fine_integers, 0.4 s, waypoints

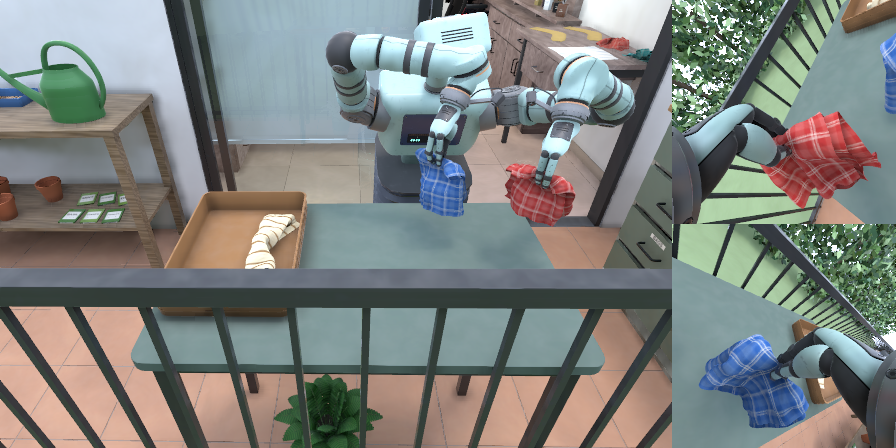R 555 -52 1022, 0 0 -100, 74 -67 0, 0, tips 13 34 106, 18 47 107, 2 45 107. L 660 133 1031, 1 0 -100, -90 43 -1, 0, tips 8 -39 101, 19 -43 104, 5 -50 107. Base. Camera 1407 -240 1468, -81 -4 -59, -4 100 -2
55541,-5197,102203,28662,12803,44,0,1317,3410,10579,1780,4689,10678,193,4483,10676,66007,13325,103099,-16692,26531,-30,0,758,-3856,10138,1893,-4325,10419,545,-4964,10651,0,0,0

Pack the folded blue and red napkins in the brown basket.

57032,-15172,103093,24855,19219,66,38,1613,6405,9335,1628,2649,9749,381,3440,10140,61492,13947,103277,-21690,22755,17,0,1666,-6091,8939,1593,-2653,9540,446,-3588,9967,14,8,1
